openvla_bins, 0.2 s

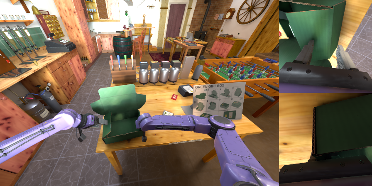R 13 228 681, -10 36 93, -98 14 -16, 13. L -242 197 591, 45 38 81, -87 38 31, 60. Base. Camera 639, 0 -78 -63

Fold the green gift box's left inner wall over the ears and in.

128 128 128 128 128 128 0 138 139 138 129 105 141 168 128 128 128
